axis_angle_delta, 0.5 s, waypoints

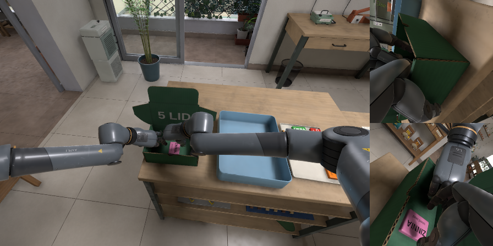R 545 47 834, 26 -2 -97, 23 97 4, 36, tips 16 11 124, 27 82 125, 6 44 74, -13 40 66. L 571 152 811, 59 4 -80, 3 100 8, 16, tips 16 -31 123, 25 -63 124, 6 -63 124, -14 -64 121. Base. Head 0 49. Camera 129 0 1437, 66 0 -75, 0 -100 0

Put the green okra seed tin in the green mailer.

right position: -0.9 -2.8 7.4; rotation: 0.01 0.18 -0.98 4.6; gripper: 3.6; thumb: 0.0 0.0 0.0; index: 0.0 0.0 0.0; middle: 0.0 0.0 0.0; ring: 0.0 0.0 0.0
left position: 0.0 0.0 0.0; gripper: 1.6; thumb: 0.0 0.0 0.0; index: 0.0 0.0 0.0; middle: 0.0 0.0 0.0; ring: 0.0 0.0 0.0
base: 0.0 0.0 0.0
